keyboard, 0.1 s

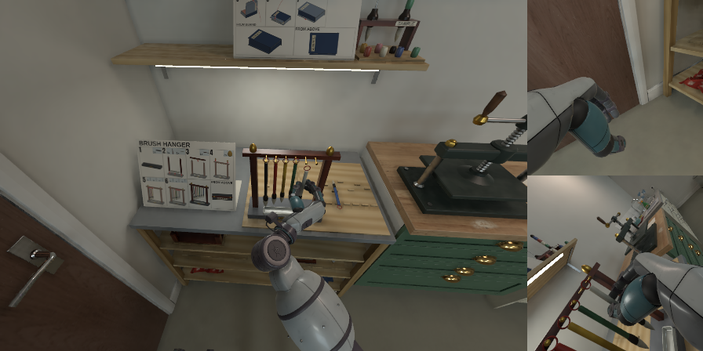R 133 483 450, 0 4 100, 100 0 0, 7, tips 21 43 153, 29 71 154, 5 70 155. L -329 1173 75, -2 97 25, 97 7 -22, 40, tips 21 -27 153, 30 -88 154, 6 -88 155. Base. Camera 1537, 0 70 72, 100 0 0

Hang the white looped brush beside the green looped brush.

R> d1 r1 w5 e1 l1 x7 L> x1
